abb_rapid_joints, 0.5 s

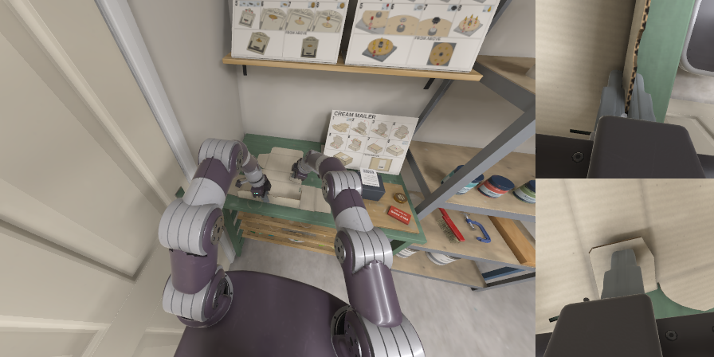R joints -15 70 3 50 21 35 -93, 674 26 32, 33 30 -89, 94 -1 34, 0. L joints 2 30 38 76 28 38 -114, 494 135 34, 3 -29 -96, -100 0 -3, 7. Torso joints 709. Base. Camera 19 19 733, 64 15 -75, 23 -97 0
T_ROB_R: MoveAbsJ [-15.2,70.2,2.6,49.9,21.2,35.1,-92.7], vmax, fine, tool0;
T_ROB_R: g_MoveTo 0.0;
T_ROB_L: MoveAbsJ [1.6,30.0,37.9,76.3,28.4,38.2,-114.5], vmax, fine, tool0;
T_ROB_L: g_MoveTo 6.9;
Set_torso [709.3];
Set_base [0.0,0.0,0.0];

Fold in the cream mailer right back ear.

T_ROB_R: MoveAbsJ [-15.7,70.4,2.6,49.5,21.0,35.1,-92.0], vmax, fine, tool0;
T_ROB_L: MoveAbsJ [1.5,30.5,37.8,75.9,28.3,38.2,-114.5], vmax, fine, tool0;
T_ROB_L: g_MoveTo 0.0;
